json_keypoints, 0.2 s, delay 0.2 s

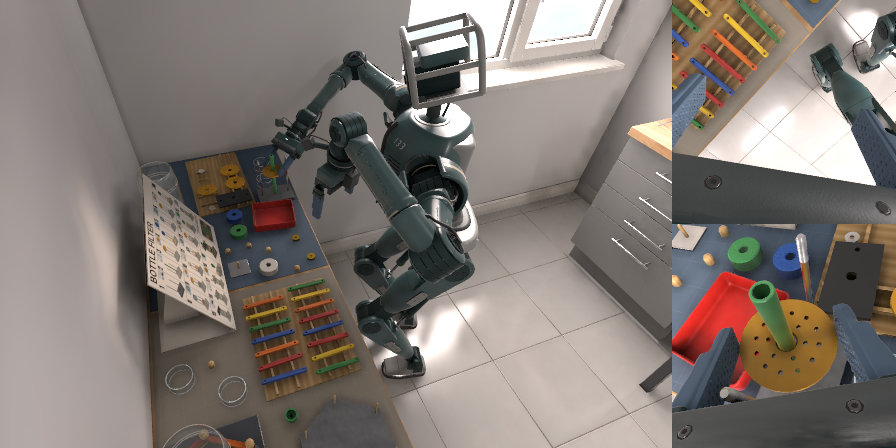R 513 -132 129, 55 62 -56, 75 -67 0, 71. L 302 287 340, 13 -11 -99, -64 -77 0, 110. Base. Camera 307 1041 979, -1 -72 -69, -100 0 2
{"right": {"points": [446.7, -206.0, 196.0, 478.9, -101.4, 129.0, 546.7, -162.1, 128.6]}, "left": {"points": [287.0, 299.9, 457.8, 261.0, 236.5, 339.8, 343.9, 336.7, 339.3]}, "base": [0.0, 0.0, 0.000]}

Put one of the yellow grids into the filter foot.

{"right": {"points": [446.5, -206.6, 127.6, 480.7, -103.6, 60.7, 544.9, -161.2, 60.4]}, "left": {"points": [287.2, 299.7, 457.5, 261.2, 236.4, 339.5, 344.0, 336.6, 339.0]}, "base": [0.1, 0.0, 0.000]}
